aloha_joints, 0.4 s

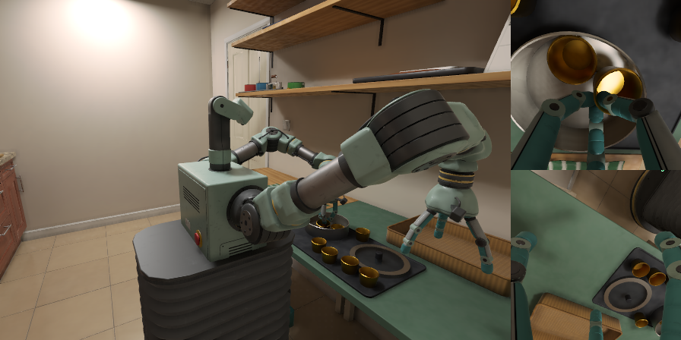R joints -5 129 4 106 -81 93 77, 368 -451 235, 0 0 -100, 0 100 0, 142, tips 0 -82 147, 71 41 147, -71 41 147. L joints 111 14 -120 88 -90 80 -107, 526 53 68, 1 0 -100, -86 -51 0, 0, tips 0 9 147, 7 -4 146, -7 -4 145. Torso joints 260. Base. Camera -269 -699 546, 49 84 -24, 86 -51 1
[1.940, 0.240, -2.094, 1.540, -1.570, 1.389, -1.874, 0.00, 0.000, 0.009, 0.147, 0.007, -0.004, 0.146, -0.007, -0.004, 0.145, -0.092, 2.247, 0.076, 1.849, -1.412, 1.631, 1.352, 1.00, 0.000, -0.082, 0.147, 0.071, 0.041, 0.147, -0.071, 0.041, 0.147, 0.260, 0.000, 0.000, 0.000]

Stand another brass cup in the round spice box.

[1.910, 0.238, -2.102, 1.544, -1.590, 1.359, -1.848, 0.00, 0.000, -0.005, 0.139, 0.001, 0.006, 0.141, -0.001, 0.006, 0.140, -0.092, 2.247, 0.076, 1.849, -1.412, 1.631, 1.352, 1.00, 0.000, -0.082, 0.147, 0.071, 0.041, 0.147, -0.071, 0.041, 0.147, 0.260, 0.000, 0.000, 0.000]
